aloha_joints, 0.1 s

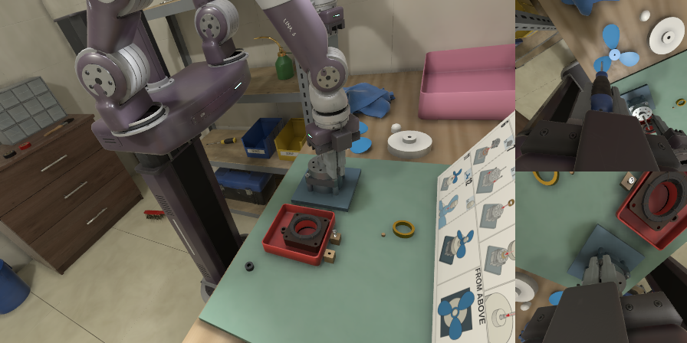R joints -18 35 35 85 2 26 62, 435 -61 106, -2 1 -100, -72 -69 0, 8. L joints 11 -5 40 108 0 37 40, 352 243 256, 0 0 -100, 77 -63 0, 29. Torso joints 804. Base. Camera 584 -545 497, -49 66 -57, 87 43 -24
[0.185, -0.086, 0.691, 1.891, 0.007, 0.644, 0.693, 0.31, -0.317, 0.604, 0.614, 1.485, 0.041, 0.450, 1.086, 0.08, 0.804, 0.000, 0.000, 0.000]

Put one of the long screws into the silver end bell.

[0.185, -0.086, 0.691, 1.891, 0.007, 0.645, 0.693, 0.00, -0.319, 0.621, 0.617, 1.475, 0.040, 0.441, 1.089, 0.00, 0.804, 0.000, 0.000, 0.000]
